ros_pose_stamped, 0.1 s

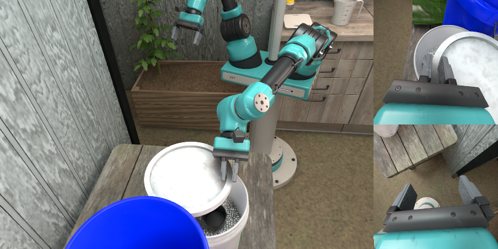R 456 -255 389, 66 -3 -75, 5 -100 8, 94. L 956 174 287, 78 27 -56, 32 -95 0, 18. Camera 1383 356 898, -61 -43 -67, -51 86 -9
right_pose: {position: {x: 0.4557, y: -0.2549, z: 0.3887}, orientation: {x: 0.934, y: 0.038, z: 0.353, w: 0.030}}
right_gripper: {position: 0.0940}
left_pose: {position: {x: 0.9562, y: 0.1739, z: 0.2870}, orientation: {x: -0.871, y: -0.145, z: -0.463, w: 0.077}}
left_gripper: {position: 0.0175}

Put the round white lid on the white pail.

right_pose: {position: {x: 0.4558, y: -0.2549, z: 0.3887}, orientation: {x: 0.934, y: 0.038, z: 0.353, w: 0.030}}
left_pose: {position: {x: 0.9648, y: 0.2180, z: 0.2849}, orientation: {x: -0.866, y: -0.166, z: -0.464, w: 0.084}}
left_gripper: {position: 0.0000}
